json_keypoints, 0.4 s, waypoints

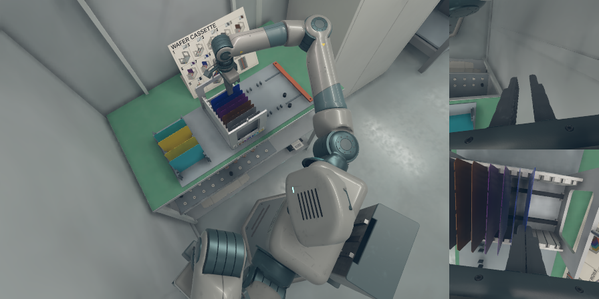R 566 -349 1050, 0 0 -100, 91 -42 0, 0. L 248 286 1304, 24 37 -90, 6 92 39, 20. Base. Camera 147 148 1948, 29 -25 -92, -83 -54 -12
{"right": {"points": [565.8, -348.7, 1169.6, 556.9, -344.5, 1049.6, 575.0, -352.9, 1049.6]}, "left": {"points": [218.9, 241.9, 1411.3, 249.3, 304.5, 1311.5, 247.0, 267.7, 1295.8]}, "base": [0.0, 0.0, 0.000]}

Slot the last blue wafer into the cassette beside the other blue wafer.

{"right": {"points": [565.3, -348.7, 1147.1, 550.9, -341.9, 1027.1, 579.9, -355.3, 1027.1]}, "left": {"points": [218.7, 242.3, 1411.4, 249.1, 304.8, 1311.6, 246.9, 267.9, 1295.9]}, "base": [0.1, 0.1, 0.000]}
